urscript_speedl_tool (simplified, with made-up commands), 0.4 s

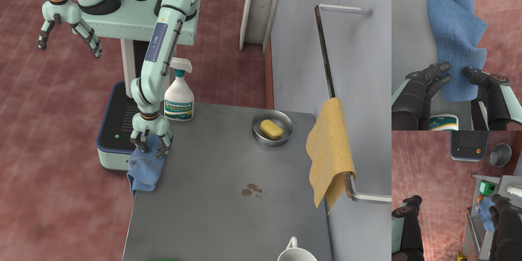R -366 885 1078, 0 100 0, 100 0 -9, 152, tips 0 -92 177, 15 90 178, -15 90 178. L -89 1124 855, 2 100 0, -99 2 13, 24, tips 0 24 177, 15 -22 178, -15 -22 178. Camera 2033, 4 77 64, 100 -5 0

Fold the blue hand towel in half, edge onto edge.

right: speedl(in_tool([0.000, 0.000, 0.000, 0.00, 0.00, 0.00]), a=5)
right: rq_move(0)
right: set_thumb([0.000, 0.000, 0.000])
right: set_index([0.000, 0.000, 0.000])
right: set_middle([0.000, 0.000, 0.000])
left: speedl(in_tool([0.000, 0.000, 0.000, 0.00, 0.00, 0.00]), a=5)
left: rq_move(209)
left: set_thumb([0.000, 0.000, 0.000])
left: set_index([0.000, -0.003, 0.000])
left: set_middle([0.000, 0.000, 0.000])
